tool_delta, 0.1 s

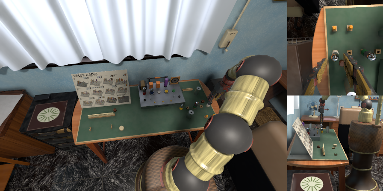R 552 837 554, 0 100 0, -99 0 -13, 49. Base. Camera 960, 0 82 58, 100 0 0

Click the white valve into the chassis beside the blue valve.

R501500509 B500500500
